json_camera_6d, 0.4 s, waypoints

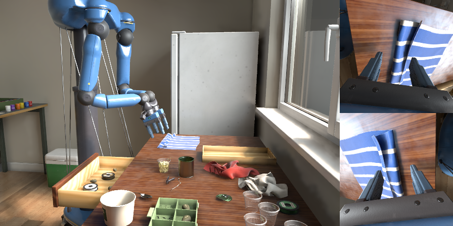R -73 125 1654, 38 92 9, -91 35 23, 60. L -49 102 1782, 37 92 9, 91 -35 -23, 60. Base. Camera 1215, 0 -99 -17
{"right": {"position": [-0.073, 0.125, 1.654], "rotation": [-0.179, 0.171, -0.969, -0.908, 0.350, 0.229], "gripper": 0.060}, "left": {"position": [-0.049, 0.102, 1.782], "rotation": [0.187, -0.165, 0.968, 0.909, -0.346, -0.234], "gripper": 0.060}, "base": [0.000, 0.000, 0.000]}

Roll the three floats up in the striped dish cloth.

{"right": {"position": [-0.048, 0.127, 1.652], "rotation": [-0.179, 0.169, -0.969, -0.971, 0.131, 0.202], "gripper": 0.063}, "left": {"position": [-0.025, 0.105, 1.776], "rotation": [0.181, -0.169, 0.969, 0.970, -0.130, -0.203], "gripper": 0.063}, "base": [0.000, 0.000, 0.000]}
